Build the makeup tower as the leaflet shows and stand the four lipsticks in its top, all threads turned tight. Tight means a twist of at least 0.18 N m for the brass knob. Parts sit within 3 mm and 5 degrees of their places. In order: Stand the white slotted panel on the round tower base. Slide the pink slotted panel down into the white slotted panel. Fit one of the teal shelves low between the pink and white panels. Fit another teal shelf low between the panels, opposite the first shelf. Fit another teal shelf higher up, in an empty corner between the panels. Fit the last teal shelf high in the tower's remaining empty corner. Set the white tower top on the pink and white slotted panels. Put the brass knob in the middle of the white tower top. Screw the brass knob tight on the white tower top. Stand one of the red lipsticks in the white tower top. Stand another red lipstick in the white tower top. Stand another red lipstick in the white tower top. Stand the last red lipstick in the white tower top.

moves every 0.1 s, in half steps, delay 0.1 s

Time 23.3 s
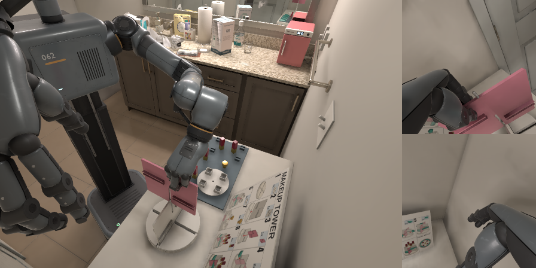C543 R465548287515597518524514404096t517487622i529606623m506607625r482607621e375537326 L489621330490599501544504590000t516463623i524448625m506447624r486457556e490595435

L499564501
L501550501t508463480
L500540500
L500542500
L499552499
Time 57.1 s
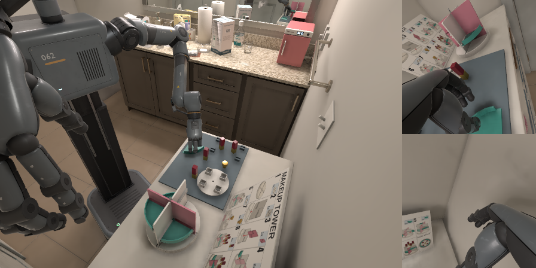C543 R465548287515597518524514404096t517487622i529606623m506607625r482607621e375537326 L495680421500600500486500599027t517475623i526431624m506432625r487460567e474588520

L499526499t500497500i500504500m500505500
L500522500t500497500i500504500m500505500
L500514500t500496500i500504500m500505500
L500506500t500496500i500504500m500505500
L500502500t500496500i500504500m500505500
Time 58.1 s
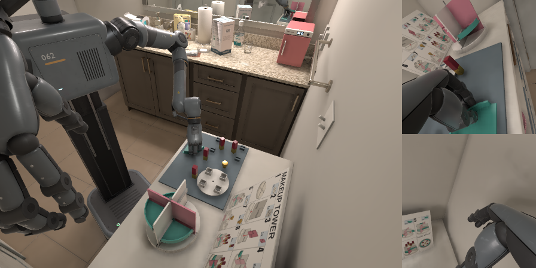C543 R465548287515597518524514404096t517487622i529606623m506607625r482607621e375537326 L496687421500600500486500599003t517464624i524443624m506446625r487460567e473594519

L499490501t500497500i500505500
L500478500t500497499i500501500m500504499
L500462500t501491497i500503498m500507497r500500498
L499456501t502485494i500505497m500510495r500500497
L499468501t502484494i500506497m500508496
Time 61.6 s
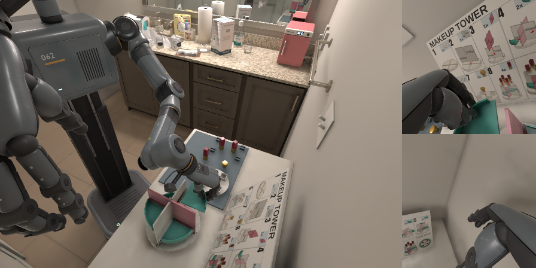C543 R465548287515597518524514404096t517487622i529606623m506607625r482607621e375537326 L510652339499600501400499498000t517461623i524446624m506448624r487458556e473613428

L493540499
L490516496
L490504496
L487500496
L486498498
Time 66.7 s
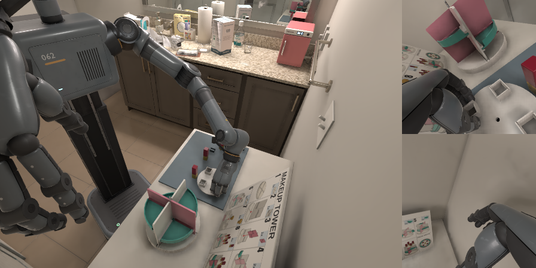C543 R465548287515597518524514404096t517487622i529606623m506607625r482607621e375537326 L524684369500600501542500591024t517475624i525433625m506433625r487460567e490608458

L500490500t502479493i499509497m500512495r500499498
L500478500t504466486i499516494m500518492r500500497
L500460500t504462484i499518494m500518492
L499452501r500500497
L500466500r500500497
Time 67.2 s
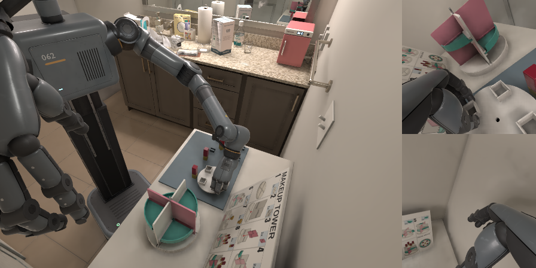C543 R465548287515597518524514404096t517487622i529606623m506607625r482607621e375537326 L524678369500600501542500591020t516472623i525435624m506435624r487460564e491606460

L500486500
Lr500500497
hold
L500496500
L499478501i499518493r500499498
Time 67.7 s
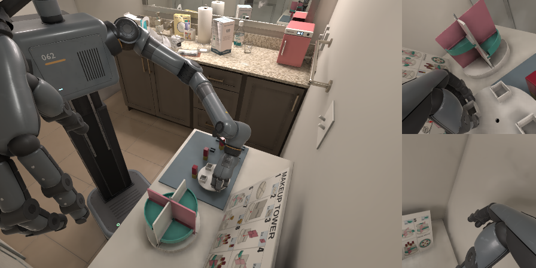C543 R465548287515597518524514404096t517487622i529606623m506607625r482607621e375537326 L524675369500600501542500591020t516472623i525435624m506435624r487460560e492605461

L499454499
L492426490
L483404477500502500500t506464484r500499498e519464506
L473396462500504500500
L462400447
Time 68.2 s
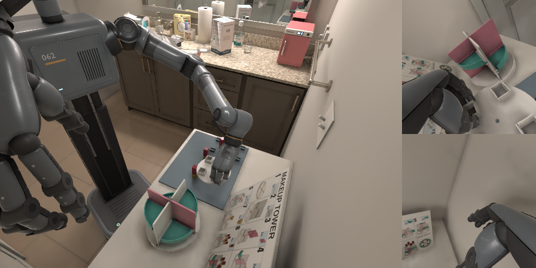C543 R465548287515597518524514404096t517487622i529606623m506607625r482607621e375537326 L522658365500600500542500591020t516472623i525435624m506435624r487458557e494600464

L453404436501504501500
L450414430501504501500
L450426427500504500500
L453446433500504500500
L464476451500504500500
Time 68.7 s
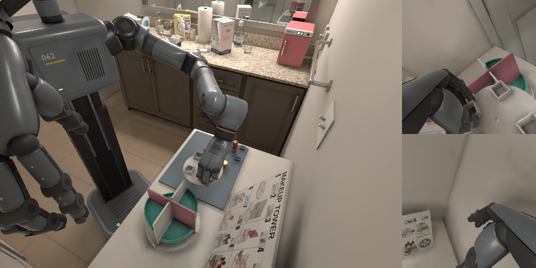C543 R465548287515597518524514404096t517487622i529606623m506607625r482607621e375537326 L510636347500600500545500589020t517472623i525435624m506435624r487458556e496593453

L477502469
L490510488
hold
hold
hold
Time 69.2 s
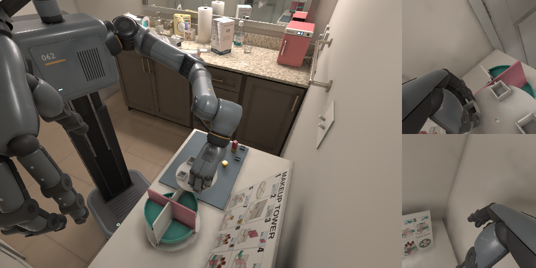C543 R465548287515597518524514404096t517487622i529606623m506607625r482607621e375537326 L506635341500600500547500589020t517472623i525435624m506435624r487458556e495593446

hold
hold
L481500480501500501500
L458500459503502506500
L432502438505502507500e480494439
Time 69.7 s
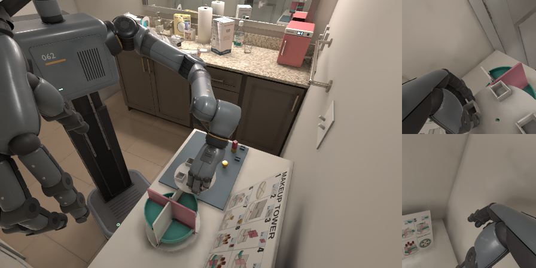C543 R466548287515597518524514404096t517487622i529606623m506607625r482607621e375537326 L503636339499600501547500589020t517472623i525435624m506435624r487458556e495593445

L419504426506502508500e473492429
L426506433505502507500
L445510450504500504500
L472512474
L493514493
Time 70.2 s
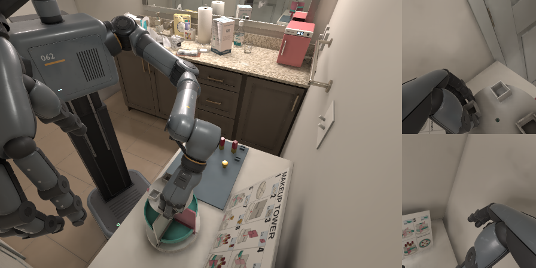C543 R465548286516597518524514404096t517487622i529606623m506607625r482607621e375537326 L486638323493600505548499588020t517472623i525435624m506435624r487458556e488592428

L503518503
L501520501
L500520500
L497520500
L497518500
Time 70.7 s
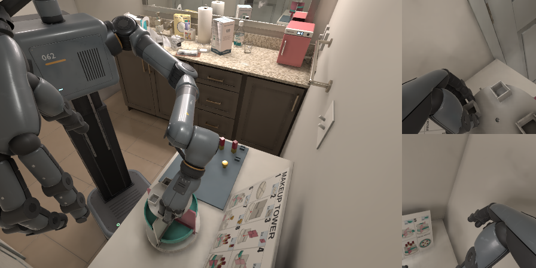C543 R465548287515597518524514404096t517487622i529606623m506607625r482607621e375537326 L486643323493600505548499588020t517472623i525435624m506435624r487458556e486594427

L500516500
L501510501
hold
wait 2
Lt502481494i499510497m500509497
Lt500499500i500500501m500501500
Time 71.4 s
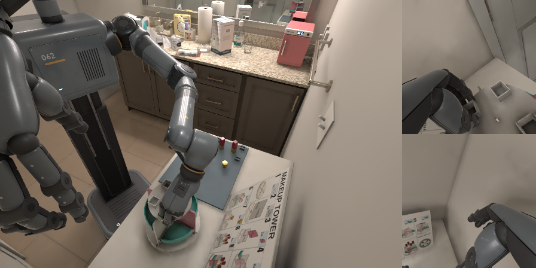C543 R465548287515597518524514404096t517487622i529606623m506607625r482607621e375537326 L486645323493600505548499588020t517472623i525435624m506435624r487458556e485595427

Lt500501500i500499500m500499500
Lt500501500i500498500m500498500
Lt500501500i500498500m500498500
L500502500t500502500i500497500m500497500
L500498500t500509500i501492500m500491500r500501504
L500494500t500513500i501487500m500484500r500501505
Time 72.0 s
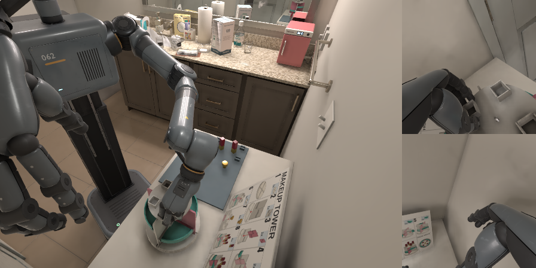C543 R465548287515597518524514404096t517487622i529606623m506607625r482607621e375537326 L486646323493600505548499588026t516475624i525432625m506433624r487458556e485595427

L500474503t500510500i501490500m500487500r500501505
L505456510500498500500m500494500r500501506
L520444534499488499500i500499500m500500501r500501505
L540446563499474499500m500502500r500500504
L558472594499464499500r500500502e546500615
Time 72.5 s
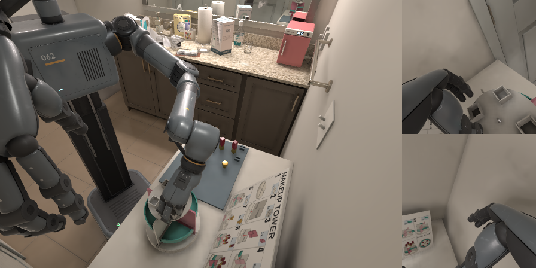C543 R465548286515597518524514404096t517487622i529606623m506607625r482607621e375537326 L488638325494600504544499590051t516487623i527420625m506419624r487460564e489593431

L569500611499456499500
L571524616499454499500
L569536614501454499500
L567544610501456499500
L567552607500456497500
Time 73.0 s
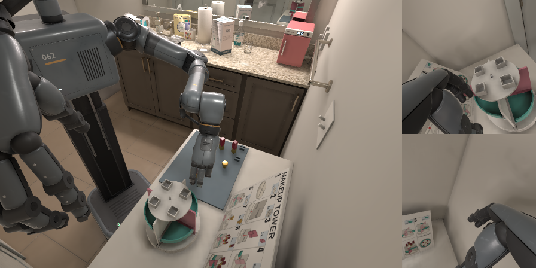C543 R466548287515597518524514404096t517487622i529606623m506607625r482607621e375537326 L505638354495600500507500600050t516487623i527420625m506420624r487460566e497595465

L566558606501458496500
L564562605503458497500
L564568602501458499500
L563574598501460499500
L557580589503464497500
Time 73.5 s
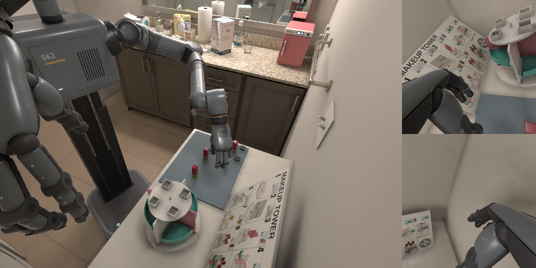C543 R465548287515597518524514404096t517487622i529606623m506607625r482607621e375537326 L523654382498600499467500594050t516487623i527420625m506420624r487460566e491596491

L551584581503468497500
L534574555500476497500
L520556529500486497500
L508534512
hold
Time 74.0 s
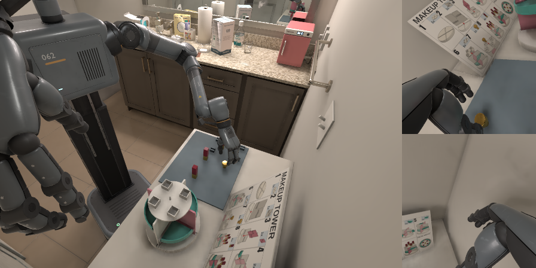C543 R465548287515597518524514404096t517487622i529606623m506607625r482607621e375537326 L534673400500600500445500583050t516487623i527420625m506420624r487460566e484602500

hold
hold
hold
hold
L499514501t500495500i500505500m500505500
L499528504
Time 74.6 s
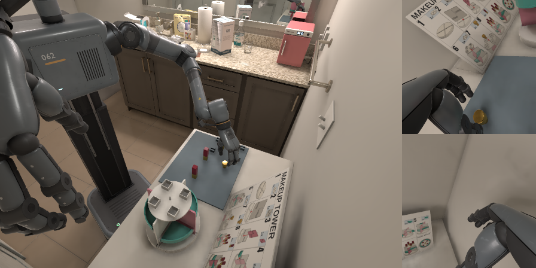C543 R465548287515597518524514404096t517487622i529606623m506607625r482607621e375537326 L534674401500600500445500583050t516487623i527420625m506420624r487460566e484602499

L499536504t500495500i500505500
L501534501t500496500i499505500m500504500
L500528500t500496500i500505500m500504500
L500520500t500496500i499505500m500504500
L500510500t500496500i499506500m500504500
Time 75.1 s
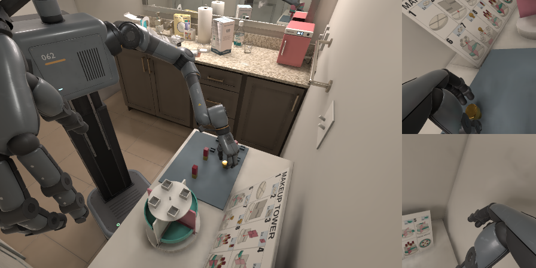C543 R465548287515597518524514404096t517487622i529606623m506607625r482607621e375537326 L534682401500600500445500583037t516481624i526428625m506427624r487460566e482606498

Lt500496500i499506500m500504500
Lt500496500i499506500m500504500
Lt500496500i499506500m500504500
Lt500496500i499506500m500504500
Lt500495500i500504500m500504501
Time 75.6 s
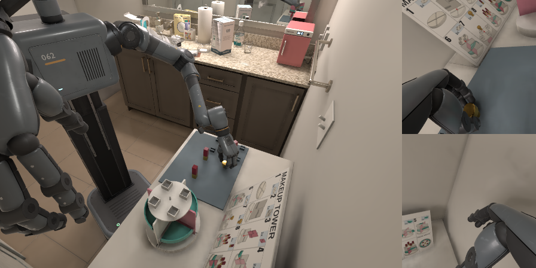C543 R465548287515597518524514404096t517487622i529606623m506607625r482607621e375537326 L534684401500600500445500583024t517475624i525436625m506433624r487460566e482607497

Lt501500500i500501499m500504500
Li500500499m500505500
Lt501490498i499507498m500503498
L499498501t502474492i499514496m500508496r500500498
L499490501t502469489i499516495m500510495r500500497e507486504
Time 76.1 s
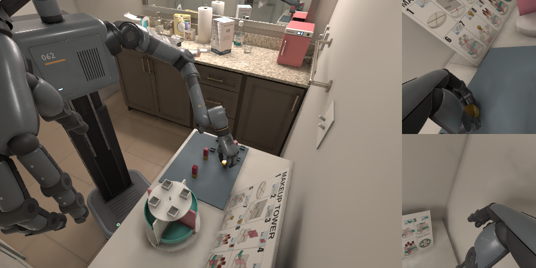C543 R465548287515597518524514404096t517487622i529606623m506607625r482607621e375537326 L534684401500600500445500583021t517476624i525438625m506438625r487460566e482607497

L500478500t503471490m500511495e509482505
L500462500i499516494m500512495r500500497
L499454501t504471490i499517494m500513494r500500497
L500466500t504470489
L500488500501500501500t505467487i498519493m500515493r500500497
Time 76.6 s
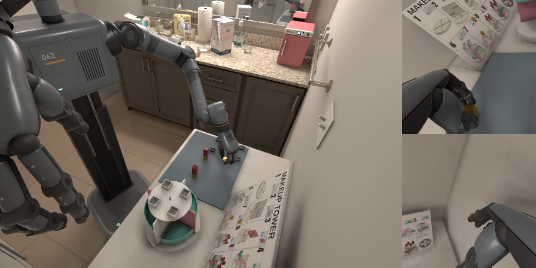C543 R465548287515597518524514404096t517487622i529606623m506607625r482607621e375537326 L534677401500600500445500583018t516473623i525439625m506437624r487460562e484603500

Lt505464484i498521491m500516492
Lt506462484m500517492r500499497
L499498499
L488482486500496500500r500499498
L476464470500490500500
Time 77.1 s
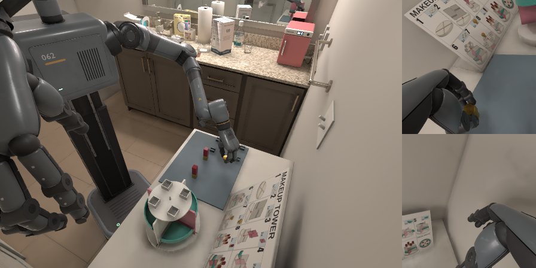C543 R465548287515597518524514404096t517487622i529606623m506607625r482607621e375537326 L534675401500600501445499583017t515472623i525439625m506437624r487459558e484602500

L458446445500484500500
L443432426500480500500r500499499
L434424413500476500500
L429424408500472500500
L428426407500472500500
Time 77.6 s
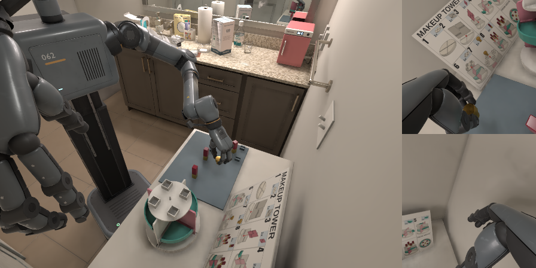C543 R465548287515597518524514404096t517487622i529606623m506607625r482607621e375537326 L522661386500600500432500574017t515472623i525439625m506437624r487458556e485607492

L428430407500474500500
L426432406501474501500e507516379
L425434404501472501500e501506368
L425438402501472501500
L425444402503472500500
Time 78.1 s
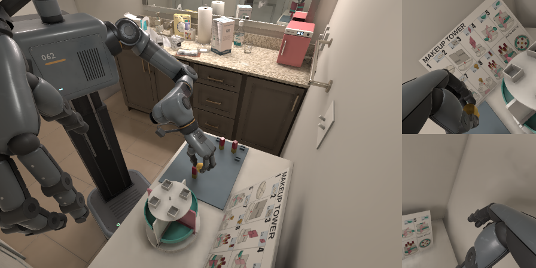C543 R465548287515597518524514404096t517487622i529606623m506607625r482607621e375537326 L503642360499600500416500554017t515472623i525439625m506437624r486458556e486614462

L425454404501472499500
L428468410500474500500
L444496433500482500500
L468518460500488500500
L489518485
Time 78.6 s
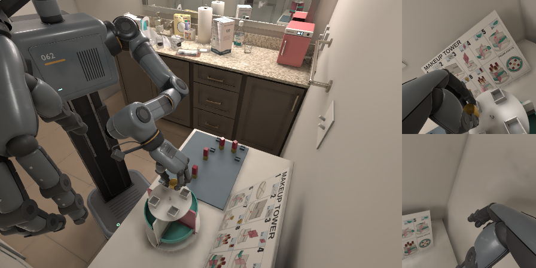C543 R465548286515597518524514404096t517487622i529606623m506607625r482607621e375537326 L484633336500600501405500532017t515472623i525439625m506437624r486458556e476611430

hold
L501500501
hold
L497500500497500500500
L497500500490500499500e506504514
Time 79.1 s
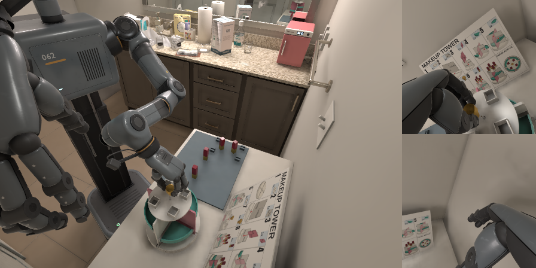C543 R466548287515597518524514404096t517487622i529606623m506607625r482607621e375537326 L483635334500600500405500530017t515472623i525439625m506437624r486458556e474611427

L499502499484500499500
L500510500487500499500
L499514501494500500500t507463483i498522490r500499500
L500516500
L499518499
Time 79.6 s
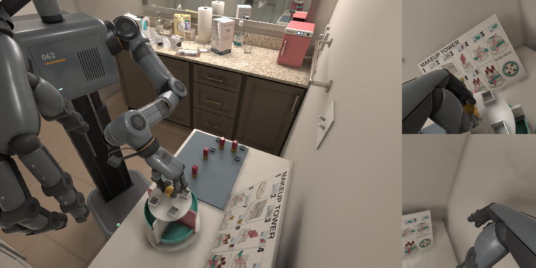C543 R465548287515597518524514404096t517487622i529606623m506607625r482607621e375537326 L482637334500600491405503530017t515472623i525439625m506437624r486457556e475613431

L499518499
L499518501500508500500
L499520501500546500500
L499520501501588501500e550492570
L500518503501610501500e559480581
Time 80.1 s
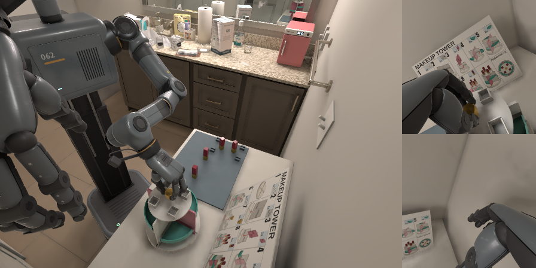C543 R465548287516597518524514404096t517487622i529606623m506607625r482607621e375537326 L482639333500600491410504542017t516472623i525439625m506437624r486457556e477614435

L501500501497614500500e554466565
L500500503497614500500
L499500501499614499500
L499502501500610500500
L500502500499606501500
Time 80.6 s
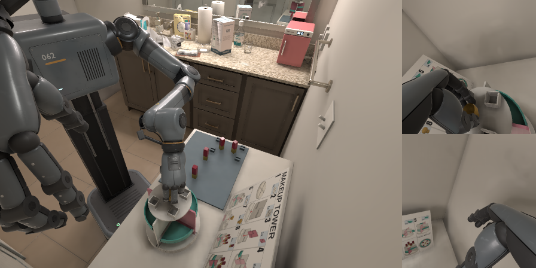C543 R465548287515597518524514404096t517487622i529606623m506607625r482607621e375537326 L482641334493600498489502599017t517472623i525439625m506437624r486457556e490604448

L501502501499606501500
L501502501499608501500
L500502500499608501500
L501502499499606501500
L500502500499590501500
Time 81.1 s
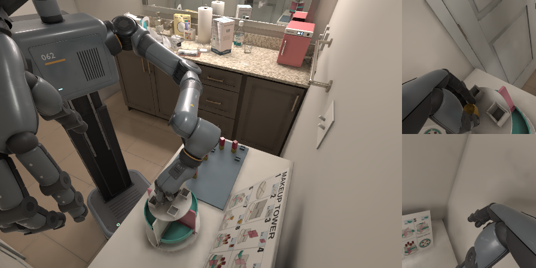C543 R465548287516597518524514404096t517487622i529606623m506607625r482607621e375537326 L482641335493600505576502565017t517472623i525439625m506437624r486457556e489593432

L500502500500560500500
L500502500500538500500
L500502500500530500500
L500504500500528500500
L503502497499526499500
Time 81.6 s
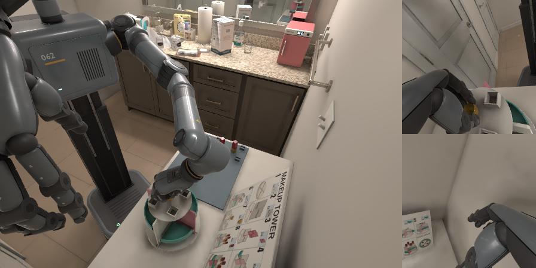C543 R465548287515597518524514404096t517487622i529606623m506607625r482607621e375537326 L482641335496600507599503517017t517472623i525439625m506437624r486457556e477585412

L503500497499524499500t504464484i498523490m500516493e422456431
L499504501501516499500e425462443
L492508506503508500500
hold
hold
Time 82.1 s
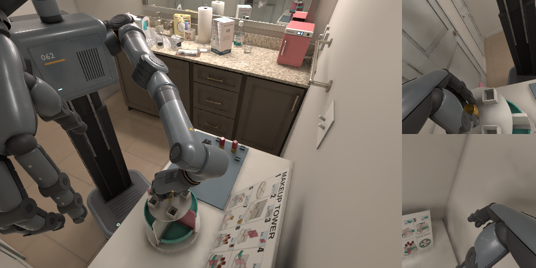C543 R465548286516597518524514404096t517487622i529606623m506607625r482607621e375537326 L482641335497600508600503500017t517472623i525439625m506437624r486457556e463576400

hold
hold
hold
L499502499t502479493i499513495m500509496e522520515
Lt500498500i500501500m500501500e535530527
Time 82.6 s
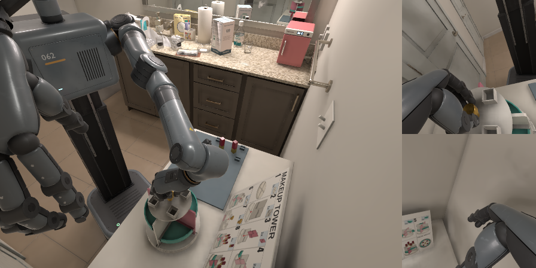C543 R465548287515597518524514404096t517487622i529606623m506607625r482607621e375537326 L482641335498600508600502500017t516472623i525439625m506437624r486457556e463576400

L500500503t500501500i500499500m500499500
L500498503t500501500i500498500m500498500
L499494501t500501500i500498500m500498500
L499488499t500502500i500498500m500498500
L500484500t500505500i501492500m500493500r500501503
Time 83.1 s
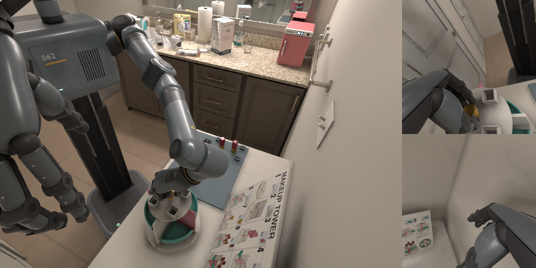C543 R465548287515597518524514404096t517487622i529606623m506607625r482607621e375537326 L482641335497600508600503500023t516475624i525437625m506435624r486457556e469581404

L499482501499498499500t500504500m500494500r500501505
L500488503494490497500t500502500m500496500r500501505
L501492501490480496500t500499500r500501505
L500496503488466495500r500501505
L499498501493438496500r500501504e555554588
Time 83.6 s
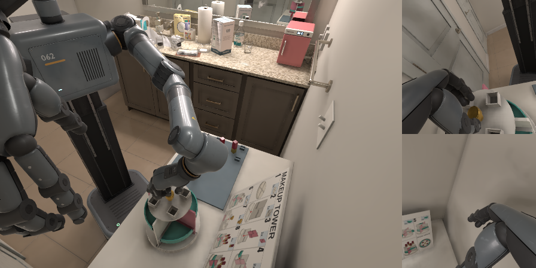C543 R465548286516597518524514404096t517487622i529606623m506607625r482607621e375537326 L482637335499600504600500507033t516479624i526429625m506429625r487458562e477586412

L499498501497412500500r500501503
L497500500499398501500
L497502500499394501500
L497502500499394501500
L499502499499396501500
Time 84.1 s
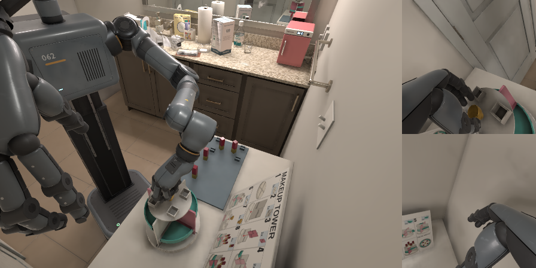C543 R465548287515597518524514404096t517487622i529606623m506607625r482607621e375537326 L482638335501600501566499575032t516478624i526429625m506429625r487460566e488601437

L498504496500396500500
L498504496500394500500e474544514
L498504496500396500500
L500504497500394500500
L501506496501394499500
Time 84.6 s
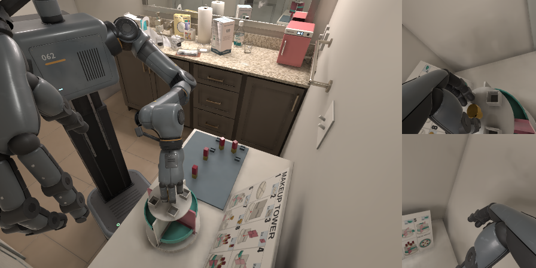C543 R465548287515597518524514404096t517487622i529606623m506607625r482607621e375537326 L482638334499600501477499597032t516478624i526429625m506429625r487460566e484612445

L501504496501396499500
L501506499503396500500
L501504499503404500500
L499502499503442497500
hold
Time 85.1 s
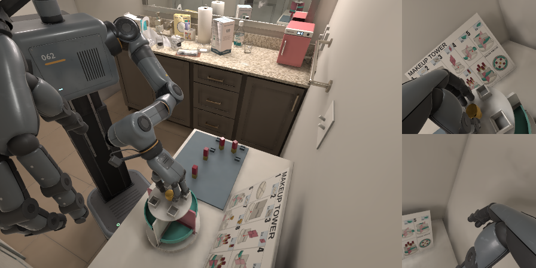C543 R465548287515597518524514404096t517487622i529606623m506607625r482607621e375537326 L482639334499600500408499539032t516478624i526429625m506429625r487460566e471617430

L501500501501496499500
hold
hold
L499506499t500497500i500505499m500503500
L499510499t500495500i499507499m500505500
